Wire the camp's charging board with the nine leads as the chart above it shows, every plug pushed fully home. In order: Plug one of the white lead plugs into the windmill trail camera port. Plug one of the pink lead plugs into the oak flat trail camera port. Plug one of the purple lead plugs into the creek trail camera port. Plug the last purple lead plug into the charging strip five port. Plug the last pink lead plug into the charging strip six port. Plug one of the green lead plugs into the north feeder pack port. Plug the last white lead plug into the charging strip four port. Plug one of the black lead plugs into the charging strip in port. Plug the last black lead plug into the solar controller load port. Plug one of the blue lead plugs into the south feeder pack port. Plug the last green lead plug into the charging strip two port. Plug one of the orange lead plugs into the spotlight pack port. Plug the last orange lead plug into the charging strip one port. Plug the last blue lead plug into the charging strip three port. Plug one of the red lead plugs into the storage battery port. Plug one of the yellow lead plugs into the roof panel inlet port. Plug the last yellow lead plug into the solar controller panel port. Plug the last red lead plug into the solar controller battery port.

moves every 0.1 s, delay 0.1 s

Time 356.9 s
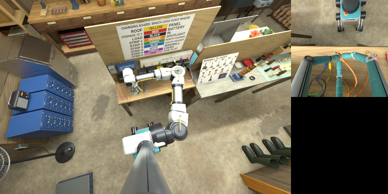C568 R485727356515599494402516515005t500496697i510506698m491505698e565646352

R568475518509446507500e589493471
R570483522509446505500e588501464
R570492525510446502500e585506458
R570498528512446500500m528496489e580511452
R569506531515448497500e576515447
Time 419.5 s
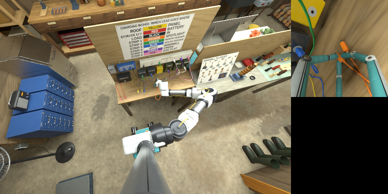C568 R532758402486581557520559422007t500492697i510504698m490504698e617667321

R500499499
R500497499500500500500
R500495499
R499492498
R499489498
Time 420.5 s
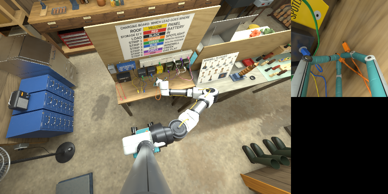C568 R532755402486581557520559422006t500494696i510504698m490504698e618666320

R499496499
hold
hold
hold
R502495498501499500500
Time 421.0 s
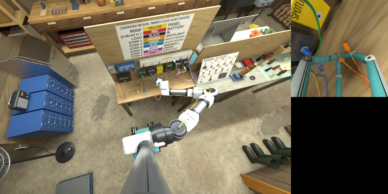C568 R532754402485581557520559422006t500494696i510504698m490504698e618666320

R506492497503498501500
R514487496505495502500
R522484496506493502500
R530481498507491502500
R536480501508490503500
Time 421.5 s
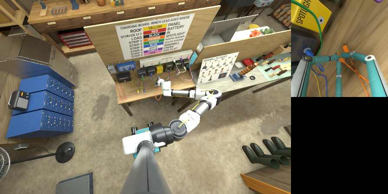C568 R536750402482578560522563425005t500494696i510504698m490504698e623664314

R537482507508491503500
R535484512508493503500
R526487517507498503500
R516490521506502502500
R503492523505506502500
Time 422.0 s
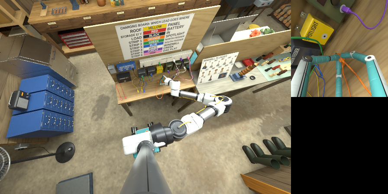C568 R548744406473571565527571435005t500494696i510504698m490504698e631661301

R494494524504509501500
R487495521503510501500
R485497518503509500500e486503524
R487498512502508500500e488504519
R489498508e491502514
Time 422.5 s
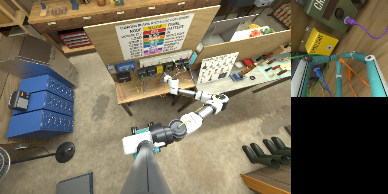C568 R548742415478567571519574436005t500494696i510504698m490504698e627663307

R494498504
hold
hold
hold
hold
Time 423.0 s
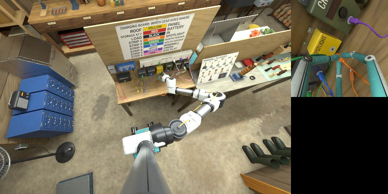C568 R546742418482566573516575436005t500494696i510504698m490504698e625663310

hold
hold
R498497505499501499500
R497496510498501498500
R496496513
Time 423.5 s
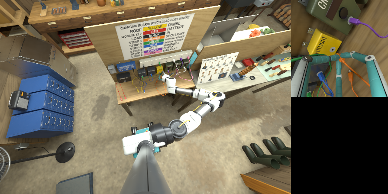C568 R545741419483567572516574435005t500494696i510504698m490504698e624663312

R496497511498500499500
R497498508
R497500505
R496502503
R496502502
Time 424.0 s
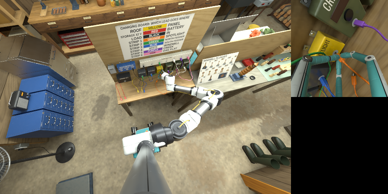C568 R544742423483568571517573434005t500494696i510504698m490504698e622663315

R497501503
R499499503
R499498503
R499497504
R499498505
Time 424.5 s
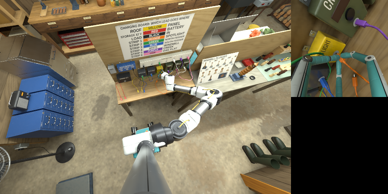C568 R544742424483568571517573434005t500495695i510504698m490504698e621663316

R499498505
hold
hold
R498499503
hold
hold
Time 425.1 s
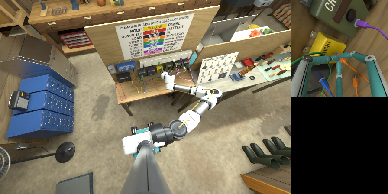C568 R544742425483568571517573434004t500496695i510504698m490505698e621663317

Rt500518492i467483483m532482483
R498499503t500521491i463480480m536480480
Rt500521490i462480479m537480479
R498499503
R498500503t500520491i462481479m537480479
R498500504t500519492
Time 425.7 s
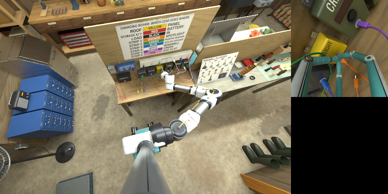C568 R544741426483568571517573434001t500500693i510503698m490505698e621663317

R498500505
R497500506
R497500507
R497500507
R498501504t500504500i479499492m527488487
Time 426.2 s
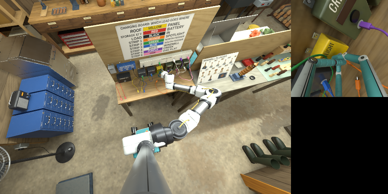C568 R543741427483568571517573434020t500518685i487483685m507494690e620663318

R499499502t500496505i492504501m515493494
R498500502t500498504i490503500m516492493
Rt500497504i491503500m516492492
Rt500494506i495506503m511495495
Rt500489508i501508506m505498499
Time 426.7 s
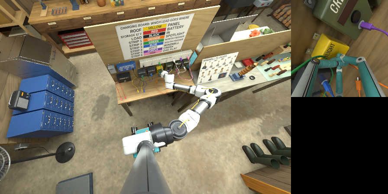C568 R543741428483568571517573434022t500520686i486484686m508494693e620663319

Rt500485510i506511509m500501502
Ri507511509m499501502
Rt500487508i504510507m502500500
Rt500489507i501508505m506498498
Rt500491506i499507504m508497497
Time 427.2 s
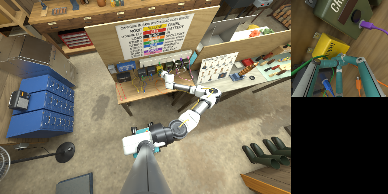C568 R543740428483568571517574434016t500519689i489486690m505496697e620663319

Rt500492505i498506503m509496495
Rt500493504i496505502m511495494
Rt500494504i494504502m512494494
Rt500495503i493504500m513493493
Rt500496503i492503500m514493492
Rt500497502i491502499m516492491
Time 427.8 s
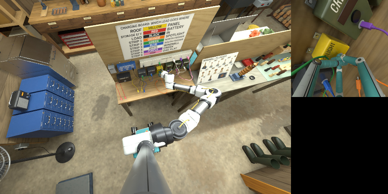C568 R543740428483568571517574434018t500520690i488486690m506496696e620663319

Rt500498502i490501499m517491491
Rt500499502i489501498m518490490
Rt500500501i488500497m519490489
Rt500501500i487499496m520489488
hold
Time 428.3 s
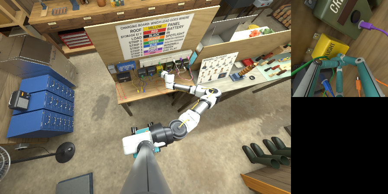C568 R543741428483568571517574434021t500522689i487486689m508496696e620664319

R498501501t500490504i498504501m509495493
R499500498t500472509i517515508m490506501
R500500495t500467510i529522511m477513504
R502499491i530523511m477514505
R503499488t500468509i525520509m482513504
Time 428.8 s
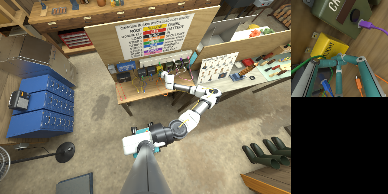C568 R544741427483568571517573434004t500508692i501490694m494499698e621664317

R503500484500501500500t500481504i507510502
R502502479499503500500t500492501i501504500
R500504473498506500500t500498501i498503500m501500500
R498506466495509500500m501500500
R494509461493512500500
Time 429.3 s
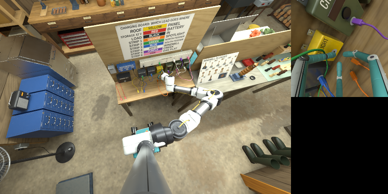C568 R545742420485569571515573433023t500482699i516508699m484509699e622664314

R491511461492514499500
R488510464492515499500
R489508472494513499500
R491506479495510499500
R495503487497506499500
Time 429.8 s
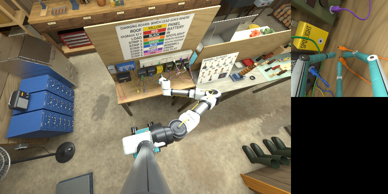C568 R543747406497575566502566425022t500482700i515509699m485509699e621666316

hold
hold
hold
hold
R501500501499497499500t500501500
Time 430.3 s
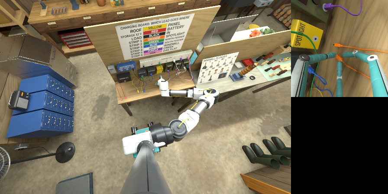C568 R542748403501577564499564423022t500482700i515509699m485509699e619667318

R503502504498493499500i499500500m501499500
R508505509497486499500
R512508512496479499500e515488483
R516509514496474500500e515486482
R516509515496473500500e514487483
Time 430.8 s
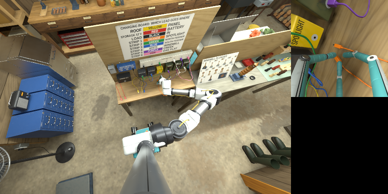C568 R544751406493579560512561421020t500483700i514509699m486508699e621665316

R514507513497477501500
R509505510499482501500
hold
R502500502
hold
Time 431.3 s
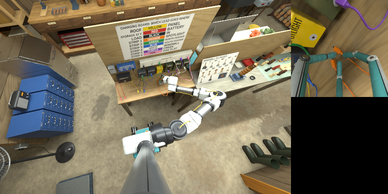C568 R547754410476581554532559426020t500483700i514509699m486508699e625661311

hold
hold
hold
R498500505
R496501512500499500500
R495502518
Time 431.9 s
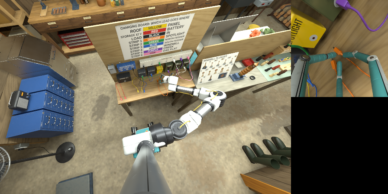C568 R548754411476581554533559426020t500483700i514509699m486508699e625661312

R494503519
R496507514
R497511507
R499510501
R499507499
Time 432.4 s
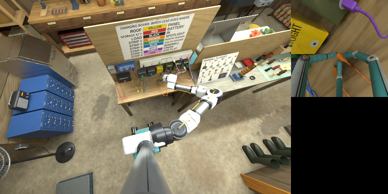C568 R546757417476581553533559426020t500483700i514509699m486508699e621662316

hold
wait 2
Rt500503500i499499501m502499501
Rt500503499i498499500m502499499
Rt500509497i490495497m510495496
Rt500516494i481490492m519490492
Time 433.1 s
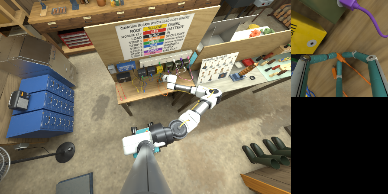C568 R546759417476581553533559426016t500486700i513507699m488506700e621663317

Rt500519493i476488490m523487490
Rt500516494i478489490
hold
R500499499t500512496i479490491m521490491
R500497499
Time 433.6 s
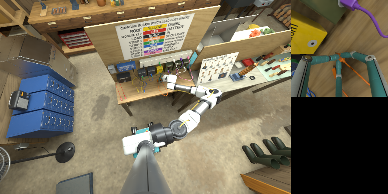C568 R546758417476581554533559426006t500494696i511504698m490503698e621663317

R500494499t500512496i478490491m522490491
R500491498
R499489498
R499489498t500511496i477489490m523489490
R499491499
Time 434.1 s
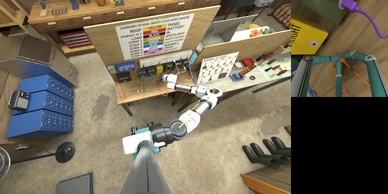C568 R546756417476581553533559426004t500496696i511504698m490503698e621662316

R499492499
hold
R499495499
hold
hold
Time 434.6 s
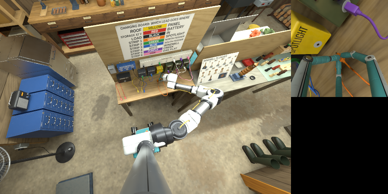C568 R546754417476581553533559426004t500496696i511504698m490503698e622661316

hold
R499496498502501500500
R499493497503502501500t500509497i479491491m521491491
R499489495506505501500t500508497i480491492m519491492
R499484494508507502500t500507498i481492493
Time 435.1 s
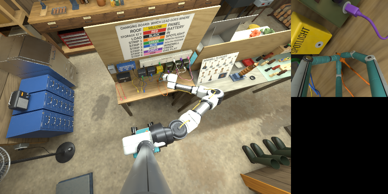C568 R546753417476580555532560427004t500496696i511504698m490503698e622662315

R498481494510508503500i482492493m518492493
R497478496511509504500
R497479497511509504500
R497480499511508504500
R497485499509506503500
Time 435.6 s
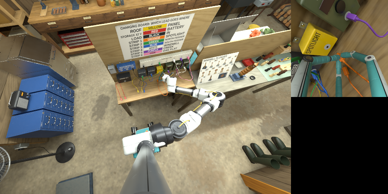C568 R546745417480571568521571432005t500496696i511504699m490503699e625664311

R497488500506504503500
R498492500504502502500
hold
hold
hold
